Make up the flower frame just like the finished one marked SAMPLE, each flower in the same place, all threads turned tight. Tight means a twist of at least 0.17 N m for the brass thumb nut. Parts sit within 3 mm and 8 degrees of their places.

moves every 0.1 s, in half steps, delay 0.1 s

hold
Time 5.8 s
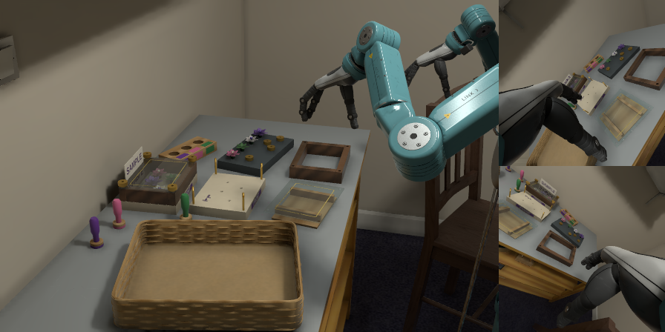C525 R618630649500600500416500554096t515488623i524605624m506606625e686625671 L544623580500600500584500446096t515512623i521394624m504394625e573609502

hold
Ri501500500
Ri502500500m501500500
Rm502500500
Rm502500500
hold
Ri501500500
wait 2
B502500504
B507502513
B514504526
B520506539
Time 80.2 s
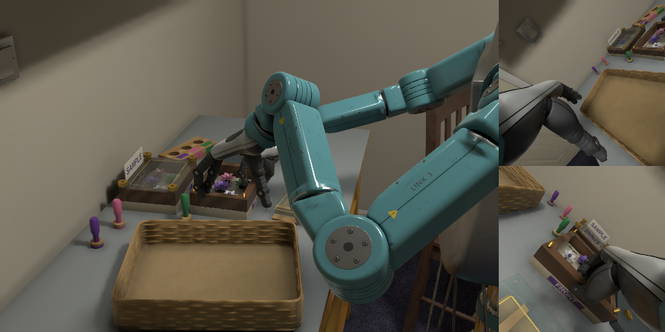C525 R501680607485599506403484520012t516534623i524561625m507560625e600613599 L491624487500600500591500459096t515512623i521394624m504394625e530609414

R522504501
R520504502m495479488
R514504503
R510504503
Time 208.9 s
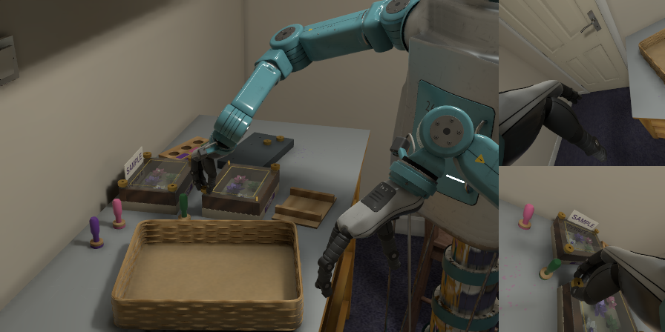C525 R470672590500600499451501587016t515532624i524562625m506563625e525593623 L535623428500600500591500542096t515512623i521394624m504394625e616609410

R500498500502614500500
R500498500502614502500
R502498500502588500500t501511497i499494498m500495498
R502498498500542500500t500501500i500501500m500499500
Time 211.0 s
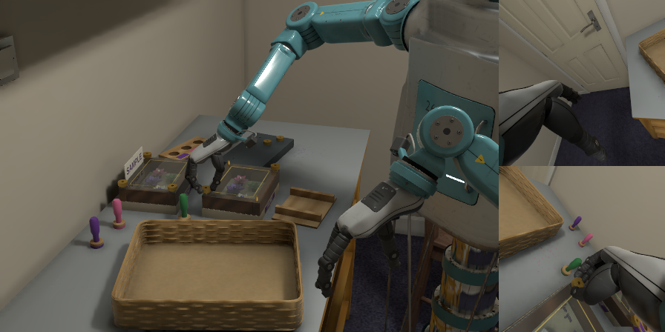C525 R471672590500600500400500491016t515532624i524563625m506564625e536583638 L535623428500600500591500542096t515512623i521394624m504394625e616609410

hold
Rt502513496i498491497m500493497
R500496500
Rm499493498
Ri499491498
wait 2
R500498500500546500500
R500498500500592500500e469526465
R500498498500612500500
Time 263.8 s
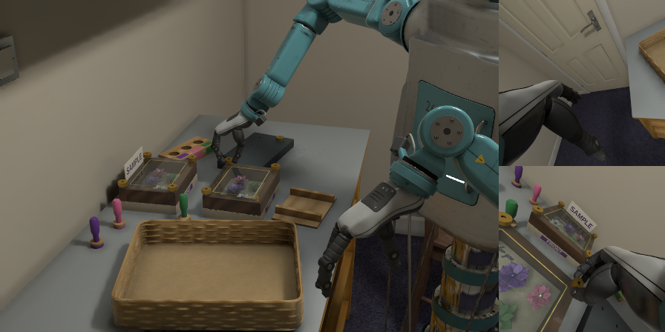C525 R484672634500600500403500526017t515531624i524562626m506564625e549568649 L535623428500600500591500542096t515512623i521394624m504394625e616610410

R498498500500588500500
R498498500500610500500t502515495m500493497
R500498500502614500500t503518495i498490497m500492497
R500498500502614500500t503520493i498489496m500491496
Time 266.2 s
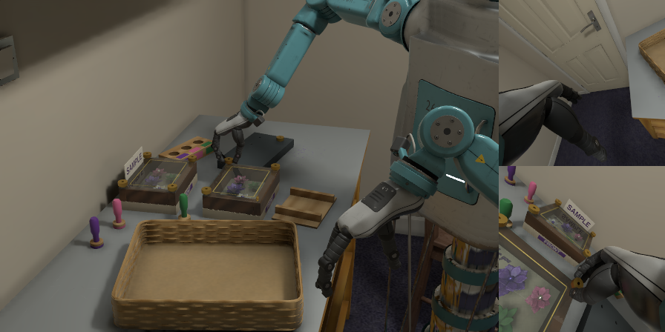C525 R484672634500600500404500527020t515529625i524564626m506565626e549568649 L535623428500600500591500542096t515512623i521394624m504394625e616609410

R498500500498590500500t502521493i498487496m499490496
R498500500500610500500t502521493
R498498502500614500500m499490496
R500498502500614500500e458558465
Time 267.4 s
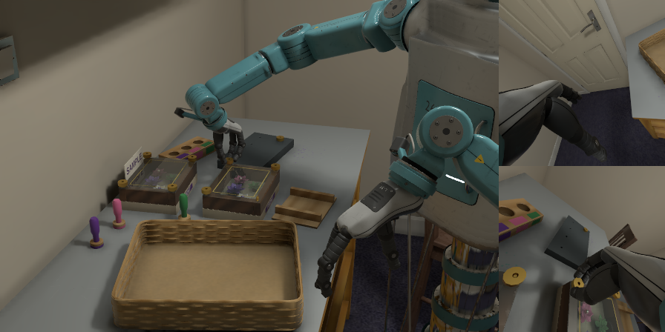C525 R483672634500600500570500572017t515531624i524562625m506564625e529594628 L535624428500600500591500542096t515512623i521394624m504394625e616610410

R500500500500410500500t499498500i500501500m500501500
R500500500500388500500t500498500i500501500m500502500
R502500500500384500500t500497500i500503500m500504500
R502500500500386500500t500497500
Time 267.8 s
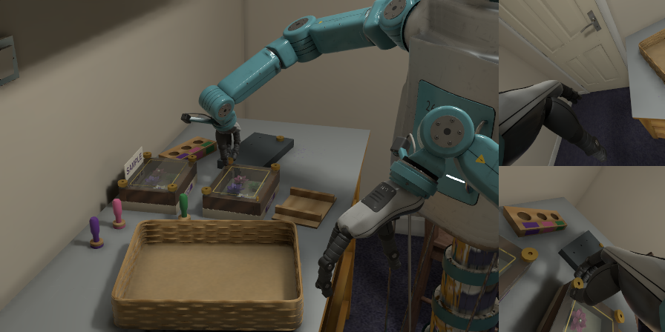C525 R483672634500600500525500597022t514528624i524565626m506566625e534589636 L535623428500600500591500542096t515512623i521394624m504394625e616609410

R502500502498386500500i500503500m500501500
R502500502498386500500
R500500500498388500500t501503500i499496500m501498500
R500500500500388500500t501505500i499494500m501496500
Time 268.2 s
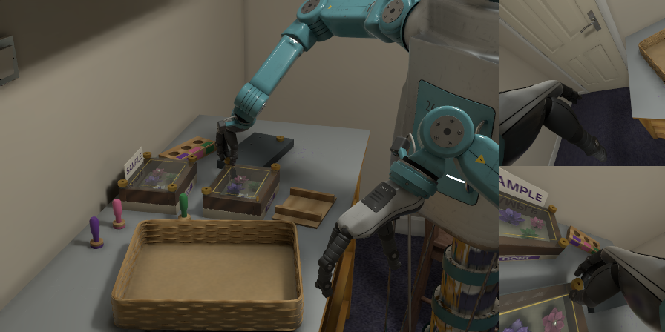C525 R483672634500600500444500583027t514526624i524568626m506569625e544577645 L535623428500600500591500542096t515512623i521394624m504394625e616610410

R500498502500394500500m501496500
R503498504498432500500t500504500m500495500
R501500504498474500500i500497499m500499499
Rt500510497i499492498m499496498
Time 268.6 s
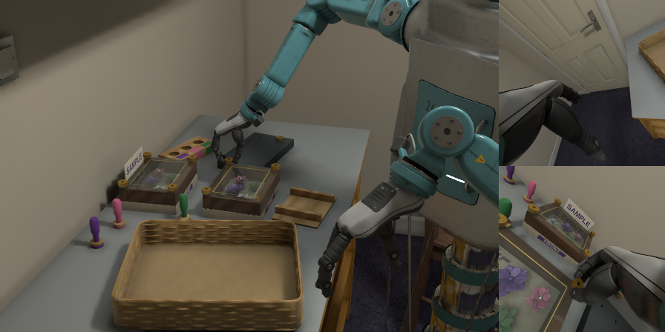C525 R484672634500600500404500528020t515529624i524564626m507565625e549568649 L535623428500600500591500542096t515512623i521394624m504394625e616610410

Rt501519493i498488496m499493496
Rt501521493i498488496m500491497
Rt501521493i498487496m500491497
R500498502500508500500t501520493
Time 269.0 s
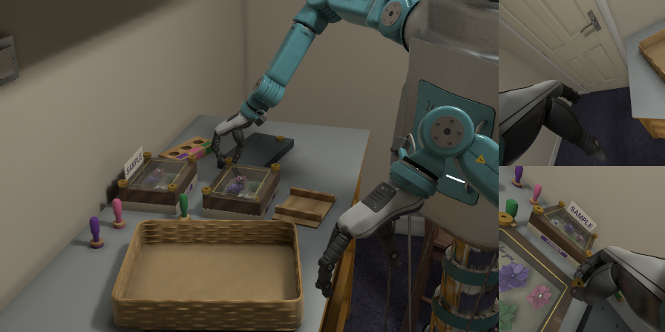C525 R484672634500600500403500526017t516531624i524562626m506564624e549568649 L535623428500600500591500542096t515512623i521394624m504394625e616610410

R500498502500546500500
R500498500500588500500
R500496500500610500500
R500498500502614500500
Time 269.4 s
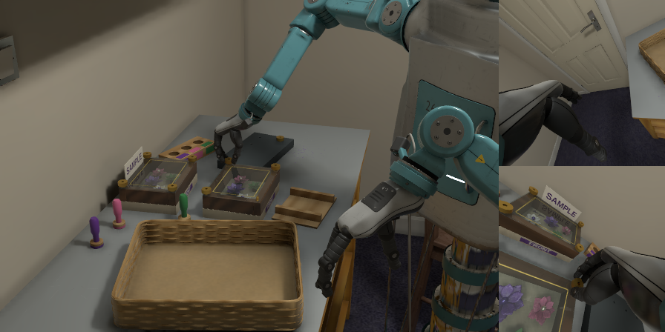C525 R483672634500600499423500564016t514531624i524562626m506564625e547571648 L535623428500600500591500542096t515512623i521394624m504394625e616610410

R500498502502612500500t503518494i498489496m500492497
R500498500502612500500t504517494i498490496m500493497e455556458
R500498500502612500500t504516495
R500498500500612500500i498491497m500494498
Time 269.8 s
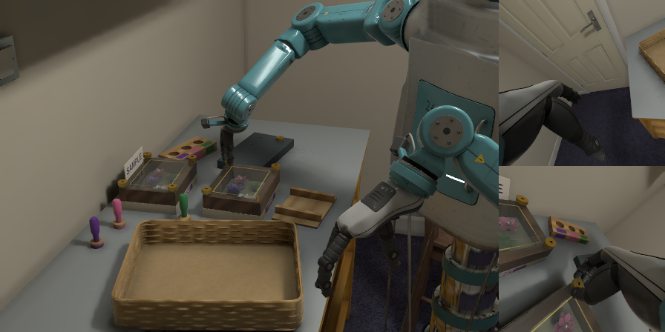C525 R483672634499600500506500600016t514531624i524561625m507564625e537586639 L535623428500600500591500542096t515512623i521394624m504394625e616609410

R500498500500612500500i498490497m499493498
R500498498500606498500t503513496i498492498m500494498e458534445
R500498498500566498500t501504499i499497499m500498499
R500498498502516500500t499499500i500500499m500501500
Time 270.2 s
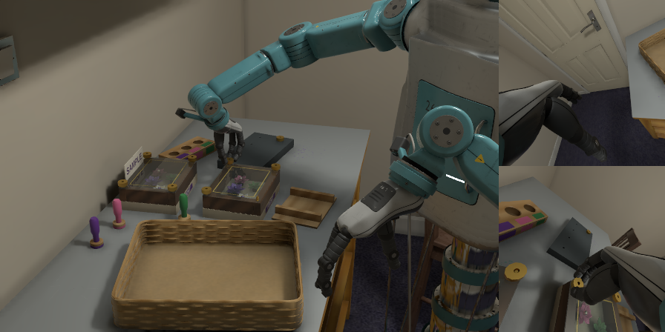C525 R483672634500600500567500574017t515531624i524562626m506564625e530593630 L535623428500600500591500542096t515512623i521394624m504394625e616609410

R500498500500456502500t499498500i500500499m500501500
R500498500500410500500t499498500i500501500m500501500
R502498500500388500500t500497500i500501500m500502500
R502500500500386500500t500496500i500504500m500504499
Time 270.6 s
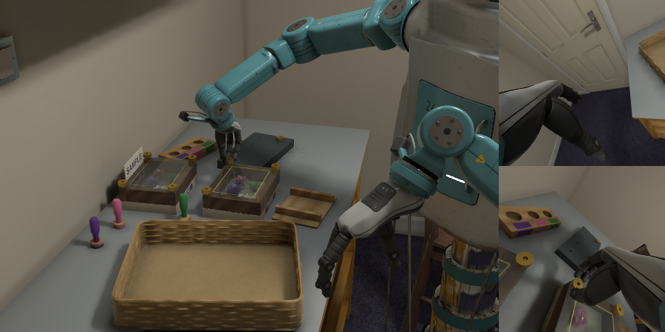C525 R483671634500600500535500594021t514529624i525564626m507566625e532591633 L535623428500600500591500542096t515512623i521394624m504394625e616609410

R502502500500386500500i500503500
R502502500500386500500i500503500m500501500
R502500502498386500500i499502500
R502500502498388500500t501503501i499496500
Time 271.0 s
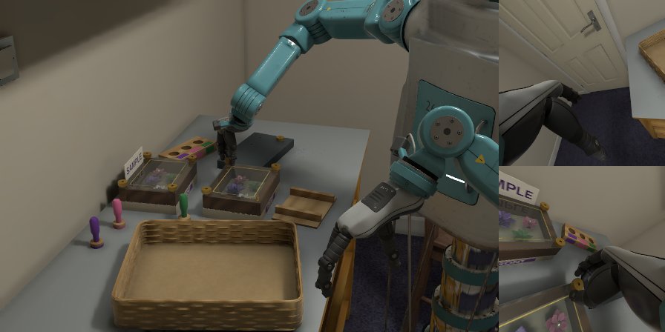C525 R483672634500600500444500583028t514525624i524568626m506569625e544577645 L535623428500600500591500542096t515512623i521394624m504394625e616610410

R500500502500388500500t501505500i499494500m500496500
R500498502500394500500t501505500i500494500m500495500
R502498502498432500500t501505500i500496500
R500500502498482500500t501500500i500499500m500495500
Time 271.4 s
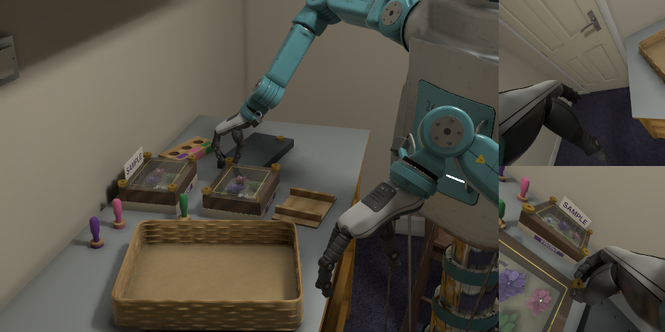C525 R484671634500600501405500530020t515529624i524563626m506566625e549569649 L535623428500600500591500542096t515512623i521394624m504394625e616610410

R498502502498544500500t500506498i499494498m500497499
R498500500500590500500t501515495i499491497m500494497
R500500500500610500500t502521493i498489496m499493496
R500500500500614500500t503521493m499492497
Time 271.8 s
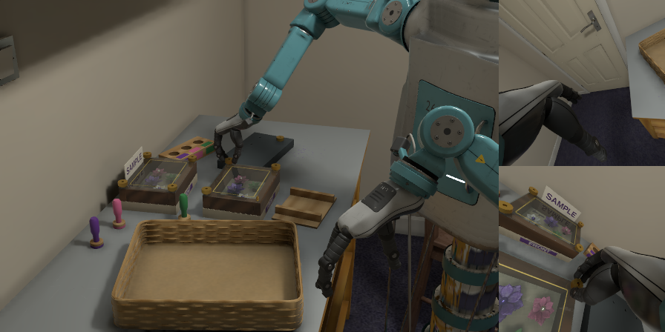C525 R484672634500600499430500571017t514531624i524562625m506564625e546574647 L535623428500600500591500542096t515512623i521394624m504394625e616610410

R498500500500614500500t503521493i498488496m499491496
R498500500502614500500m500491497e453556456
R500500500502614498500
R498500500502614498500
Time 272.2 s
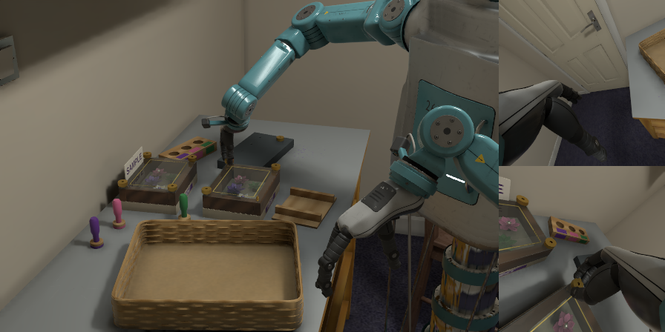C525 R483672634499600500496500600016t514531624i524561625m506563625e539583641 L535623428500600500591500542096t515512623i521394624m504394625e616609410

R500500500500614500500
R500500498500604500500t503516495i498492497m500493497
R500500498500566500500t501505499i499497499m500498499
R500500498500516500500t500499500i500501500m500501500
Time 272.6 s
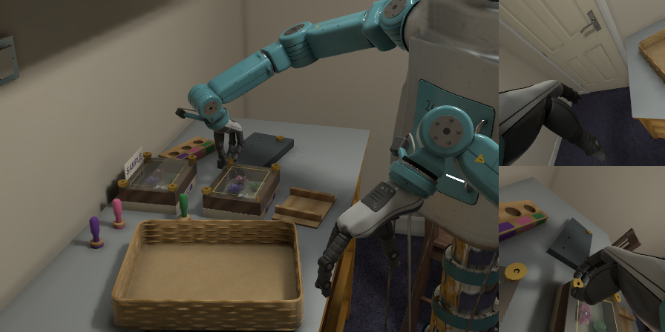C525 R483672634500600500567500574017t514531624i525562625m507564625e530593630 L535623428500600500591500542096t515512623i521394624m504394625e616609410

R500500498500456500500t500498500
R500500500500410500500t500498500i500501500m500501500
R500500500500388502500t500497500i500501500m500502500
R502500500500384500500t500496500i500503500m500504500
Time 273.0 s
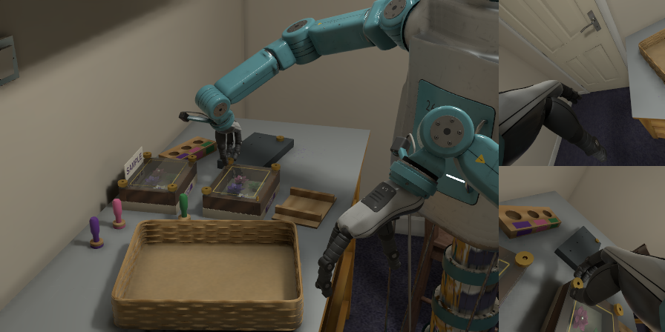C525 R483671634499600500524500597022t514528624i525564626m507566625e535589636 L535623428500600500591500542096t515512623i521394624m504394625e616609410

R502500500500386500500
R502500500500388500500i500504500m500502500
R502500500498388500500i499502500m500499500
R502500502498386500500t501503500i499495500m500497500
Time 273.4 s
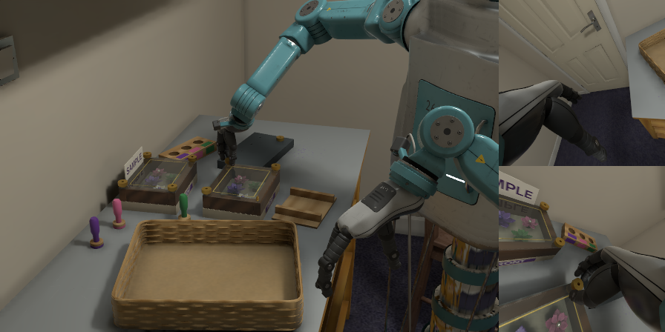C525 R483672634500600500453500588028t514525624i525568626m506569625e542581643 L535623428500600500591500542096t515512623i521394624m504394625e616609410

R500500502500386500500t501505500m500495500
R500498502500394500500i500494499m500495500
R502498502498434500500t500504500m500495500
R501500504498476500500i499497499m500499499
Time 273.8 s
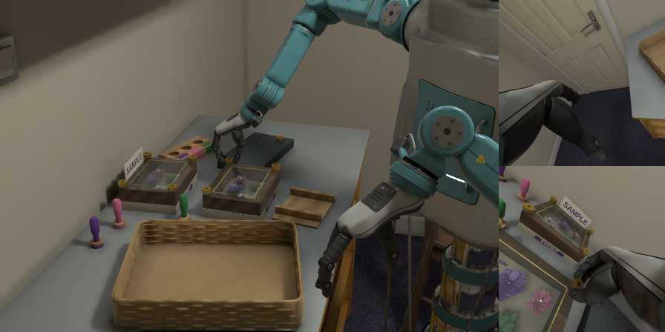C525 R484671634500600501405500530020t515529624i524563625m506565626e549569648 L535623428500600500591500542096t515512623i521394624m504394625e616609410

Rt501510497i498493498m500495497
Rt501518494i498490497m499492496
hold
Rt501518494i498489497m500492497
R500500502500508500500t501520494i498488497m500491497
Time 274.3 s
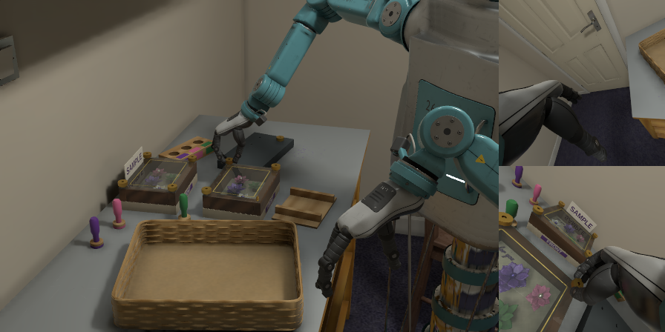C525 R484672634500600500403500526017t516531624i524562625m506564624e549568649 L535623428500600500591500542096t515512623i521394624m504394625e616609410

R500500500500546500500t501520493
R500500500500588500500
R502500502500610500500t501519493i498490496
R502500502502614500500t501517494i498491497
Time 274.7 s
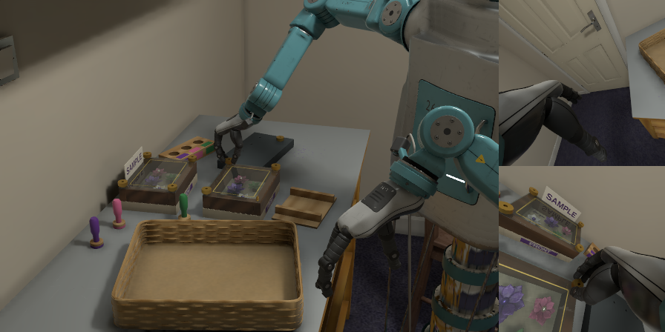C525 R483672633499600499423500564016t515532624i524560626m506564625e547571648 L535623428500600500591500542096t515512623i521394624m504394625e616609410

R502500502502612498500t501516495i498492497e456556466
R502500500500612498500m500491497
R500500500502612500500t501516495
R502500500502612498500
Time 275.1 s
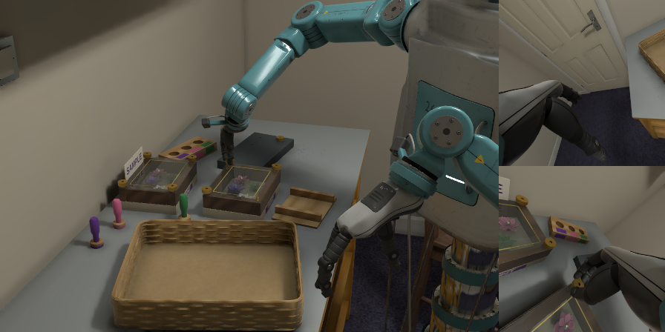C525 R483672634499600499496500600016t515531624i524561625m506564625e539583641 L535623428500600500591500542096t515512623i521394624m504394625e616610410

R502500498500612498500
R502500498500606500500t501511496i499494498m499493497
R501500496500568500500t500504499i500498499m500497499
R499500496500518500500t500499500i499500500m500501500
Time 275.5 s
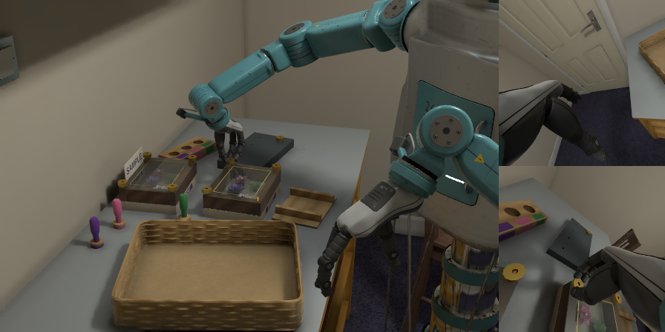C525 R484672634500600500567500574017t515531624i524561626m506565625e531592631 L535623428500600500591500542096t515512623i521394624m504394625e616610410

R499500496500456500500t499498500i499501500
R500500498500410500500t499498500i499501500m500501500
R500502498500388500500t499497500i500501499m500502499
R500502500498386500500t500496500i500504499m500504499
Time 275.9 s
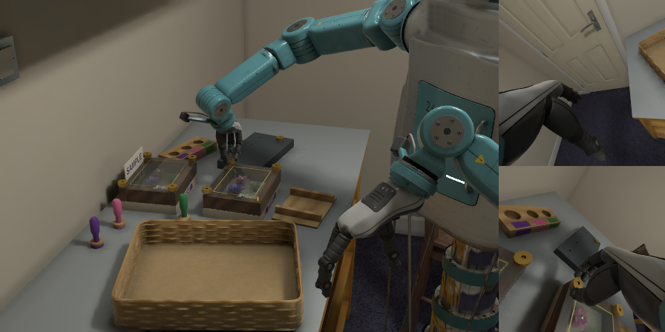C525 R484672634500600501535499594022t515529624i524565626m507567626e532591633 L535623428500600500591500542096t515512623i521394624m504394625e616610410

R502500500498386500500i500505499
R502498502498386500500i500504500m500502500
R502500502500386500500t500498500i500501500m500499500
R500500502500388500500t500502500i500498500
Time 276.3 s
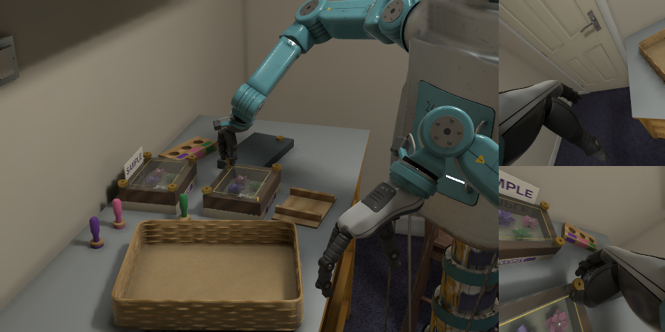C525 R484672634500600500453500588029t515526624i524570625m507570625e542580644 L535623428500600500591500542096t515512623i521394624m504394625e616610410

R500500502498388500500t500504500i500496500m500496500
R500498502498394500500i500496500m500496500
R503500504498432500500i500496500m500496500
R499500504498482500500t500503500i500496500m500496500
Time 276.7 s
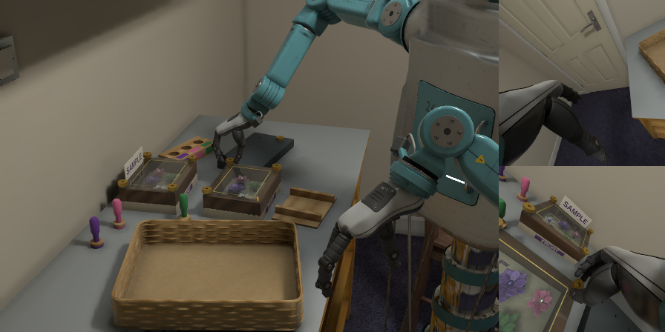C525 R484672633500600500405500530022t515529624i524566625m507566625e549569649 L535623428500600500591500542096t515512623i521394624m504394625e616610410

R496500503500542502500i500496500m500501500
R496500501500588502500t500502500i499500500m500499500
R498500498500610500500t501511497i499497499m499496498
R498500498500616500500t503518494i498493497m499491496
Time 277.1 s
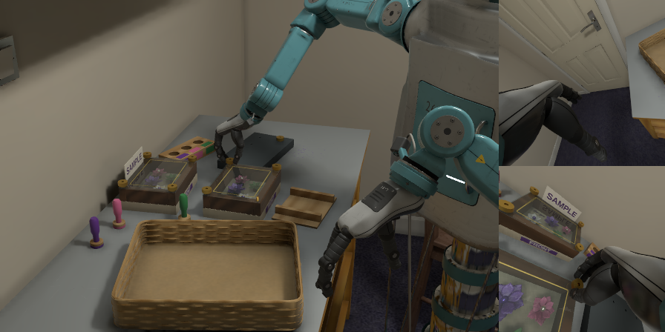C525 R484672634499600499422500563020t514529624i524563625m507566625e548571648 L535623428500600500591500542096t515512623i521394624m504394625e616610410

R498500500500616500500t503520493i499491497m499490496
R500500502502616500500i499491497m500489496e453556456
R500500500502614498500
R500498500502614498500t501518494
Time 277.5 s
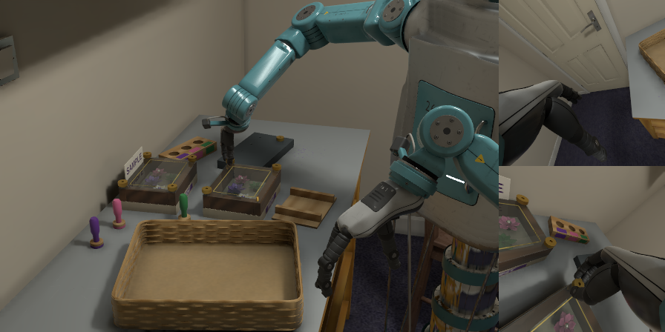C525 R484672634499600500495500600016t516532623i524561624m506565625e539583641 L535623428500600500591500542096t515512623i521394624m504394625e616610410

R500500498500614500500t500518494
R500500498500606500500t500514496i499494498m499492497
R501498496500566500500t500505499i499498500m500497499
R501500496500518500500t501499500i500501500m500500499
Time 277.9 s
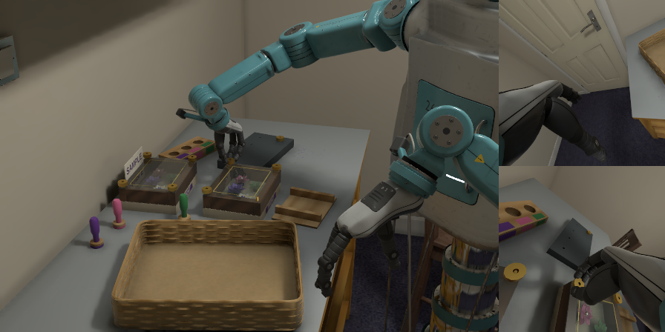C525 R483672634500600500567500575016t515532624i524561624m506565625e531593630 L535623428500600500591500542096t515512623i521394624m504394625e616609410

R501500496500458500500t500498500m500501500
R502500498500412500500t500498500i500501500m500501500
R502500498500390500500t499498500i500501500m500502500
R500500500500386500500t500498500
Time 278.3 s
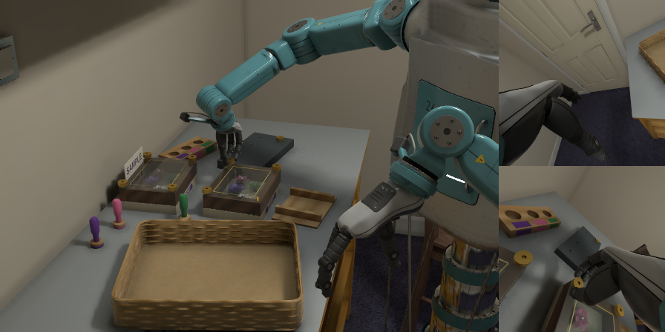C525 R484672634500600501534500594021t516530624i524565625m506567625e533591633 L535623428500600500591500542096t515512623i521394624m504394625e616609410

R500500500498386500500i500501499
R502500500498388500500t500498500
R502500500500388500500t500497500i500503500
R502500502500386500500t499501501i499500501m500498500
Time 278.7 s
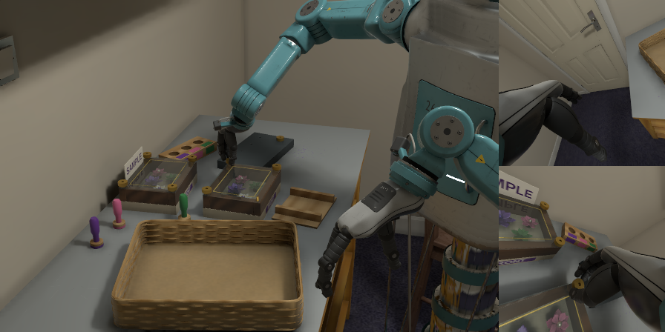C525 R484672633500600500453500588024t516528624i524566624m507569625e542580644 L535623428500600500591500542096t515512623i521394624m504394625e616609410

R500500502498386500500t499503501i499498501m500496500
R500498502498394500500m500496500
R501498504500434500500t500504500i500495500m500496500
R501500504500476500500t500505499i500499500m500499500
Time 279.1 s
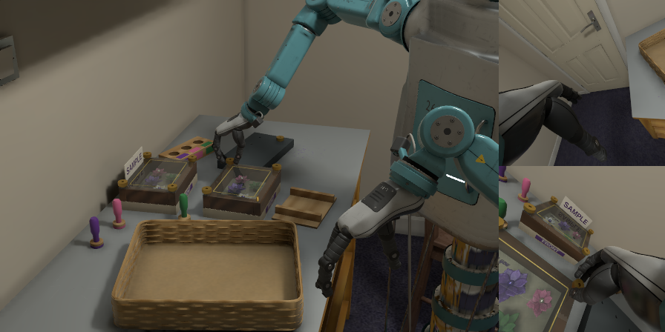C525 R484672633500600500405500530021t515529625i523564625m507566625e549569648 L535623428500600500591500542096t515512623i521394624m504394625e616609410

Rt501512496i500495498m500495498
Rt502520493i499492497m499492496
Rt502521492i499491497m499490496
Rt501521493m499489496
R496498503500508500500
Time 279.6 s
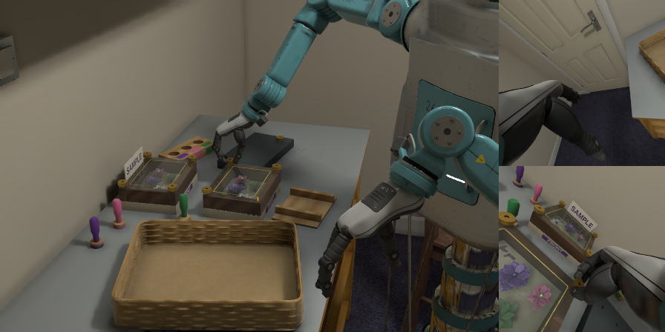C525 R485672633500600500403500526016t516532624i524561624m506565625e549568649 L535623428500600500591500542096t515512623i521394624m504394625e616609410

R496498503500546500500
R496498503500590502500m500490496
R499498504500610502500
R498498502500614500500
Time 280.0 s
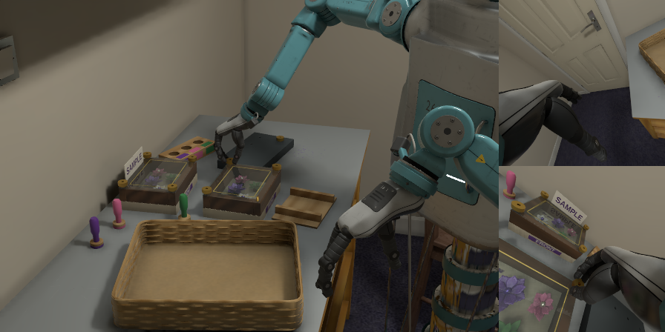C525 R484672633500600499416500555015t516532624i524561624m506564625e547571648 L535623428500600500591500542096t515512623i521394624m504394625e616609410

R498498502500616498500e456556466
R500498502502614498500
R500498500502612500500
R502500500502612500500t500519493
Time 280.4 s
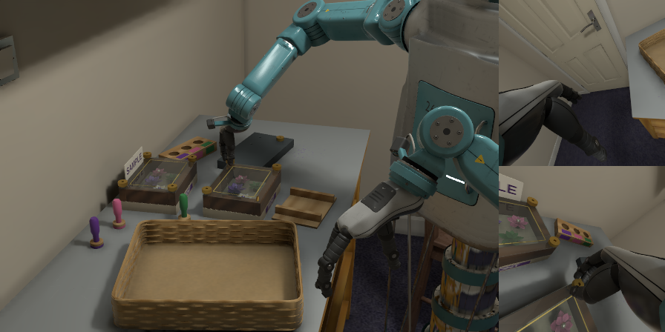C525 R484672634499600499485501599015t516532624i524561624m506564625e539583641 L535624428500600500591500542096t515512623i521394624m504394625e616610410

R500498500500612500500
R502498498500604498500t499514495i499495498m500492497
R501498496500566498500t500505499i499498500m500497499
R501500496500516500500t500499500i499500500m499500500
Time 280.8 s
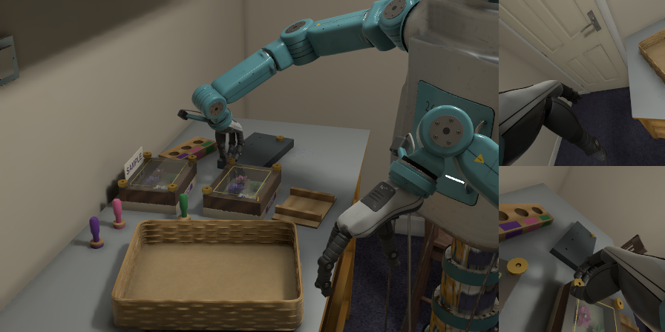C525 R484672634500600500562500578016t516533624i524561625m506565625e531592631 L535623428500600500591500542096t515512623i521394624m504394625e616610410

R500500498500456502500t500498500i500501500m500501500
R500500498500410500500t500498500m500501500
R500500498500388500500t500498500i500501500m500502500
R502500500500386500500t500496500i500503499m500503499
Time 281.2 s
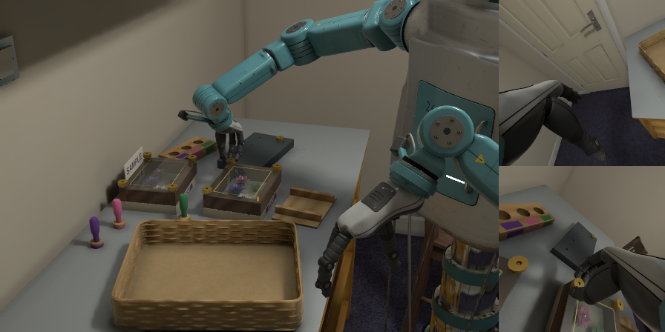C525 R484672634500600500535500594021t516530624i524564625m506568626e535589636 L535623428500600500591500542096t515512623i521394624m504394625e616610410

R502500500500386500500m500503499
R502500500500386500500t500496500i500502500m500501500
R502500500498386500500t499498500i500502501m500499500
R502500502498386500500t499503500i499500501
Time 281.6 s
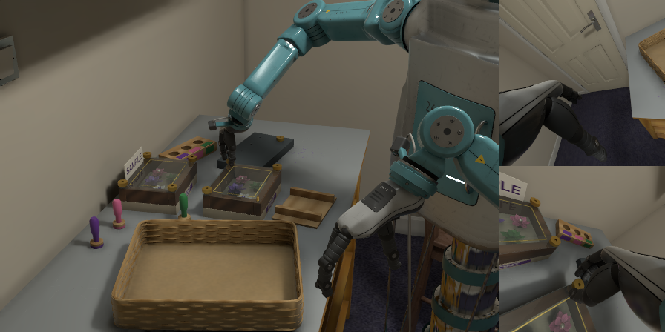C525 R484672634500600501463499593027t516527624i524567624m506570625e542581644 L535623428500600500591500542096t515512623i521394624m504394625e616610410

R500498502498388500500t499505500i499496500m500496500
R500498502498394500500i500495500m500496500
R501500504500432500500t500499500i500495500m500496500
R501500504500482500500m500496500
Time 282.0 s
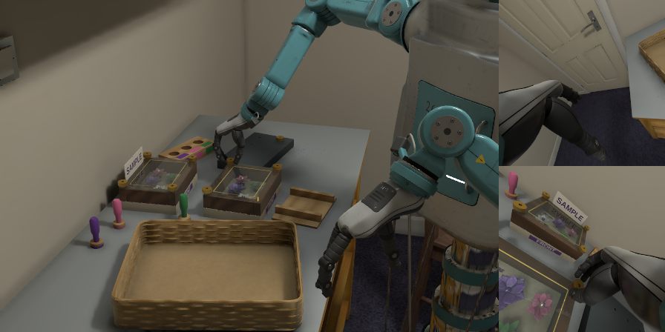C525 R484672634500600500405500530021t516528625i524564625m506566625e549568649 L535623428500600500591500542096t515512623i521394624m504394625e616610410

R496500503498544500500t499501500i500501500m500501500
R496500501498590500500t500508498i500498499m500498499
R500500498500610500500t501514496i499496498m500497498
R500500498502614500500t502517495i499493498m500494498
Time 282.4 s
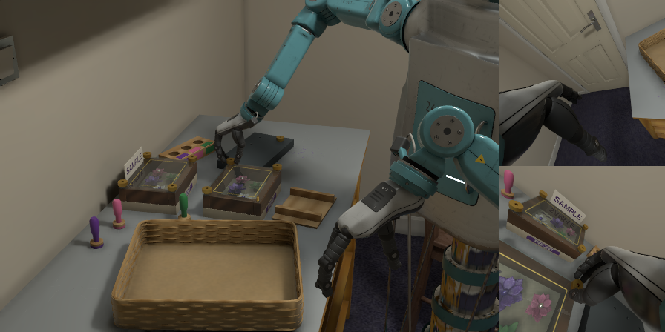C525 R484672634500600499417500555021t514527625i524562625m506565625e548571648 L535623428500600500591500542096t515512623i521394624m504394625e616610410

R496500499502614500500t503517495i499493498m500494498e456560464
R496500499500614500500t503518494i499491497m500493497
R496498499502616500500t504520494i498491497m500492497
R496500499502616500500
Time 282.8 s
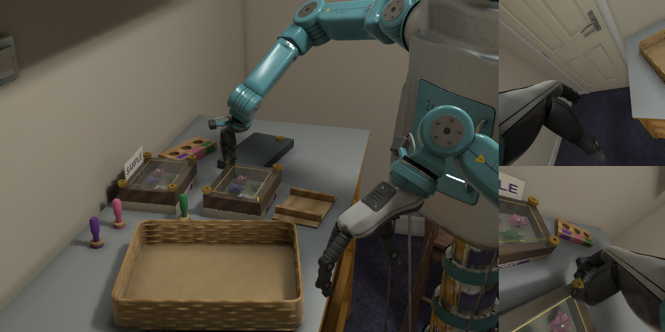C525 R484672634500600499484501599017t513531624i524561625m506564624e540583641 L535623428500600500591500542096t515512623i521394624m504394625e616609410

R496500499500614500500t505520494i498491497m499491497
R498498498500608500500t504515496i499493498m499493498
R497500496500570500500t501505499i500497499m500497499e474518464
R497500496500520500500t499499500i500500499m501500500
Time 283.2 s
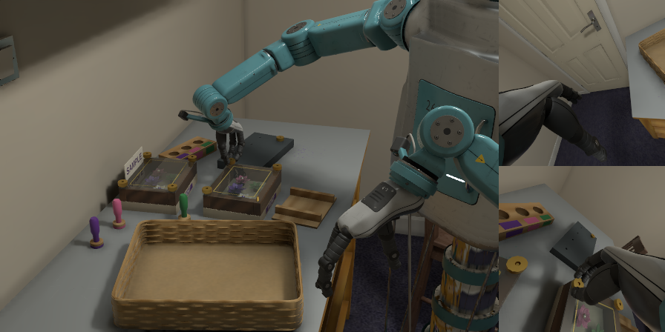C525 R484672634500600500561500579017t514532624i524562625m506564625e531593631 L535623428500600500591500542096t515512623i521394624m504394625e616609410

R498500498500458502500t499498500i500500499m501501500
R498500498500412502500t500497500i499501500m500501500
R500500498500390500500t500497500i500501500m500501499
R500500498500388500500t500497500i500502500m500502499
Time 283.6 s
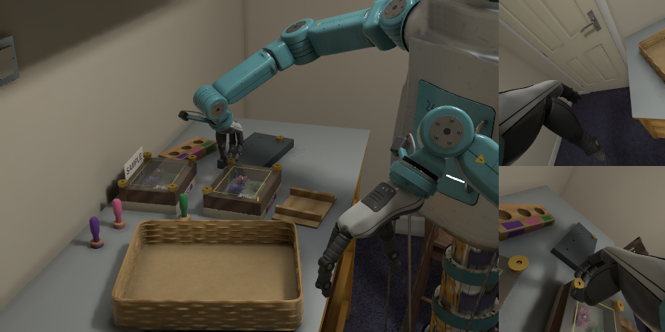C525 R484672634499600500534500594022t513529624i524564625m507567625e535588636 L535623428500600500591500542096t515512623i521394624m504394625e616610410

R502500500500388500500
R502500500500388500500
R502500502500388500500t501499500i500502500
R502500502498388500500t502503501i500500501m500499501
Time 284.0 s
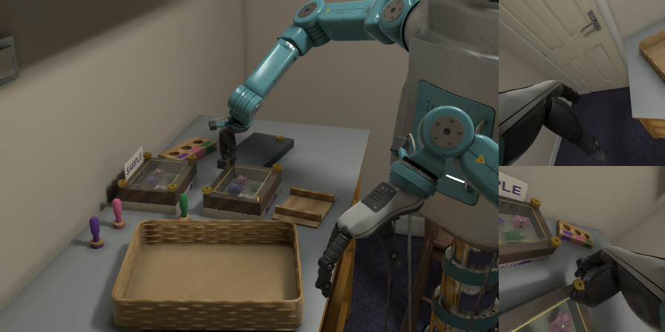C525 R484672634500600501462499593026t513527624i524566625m507569624e542580643 L535623428500600500591500542096t515512623i521394624m504394625e616610410

R500500502498388500500t502505501i500497501m500497501
R500498502498396500500t501505500
R501498504500434500500t501500500i500495500m500495500
R499500506500476500500t500503499i500499500m500499500
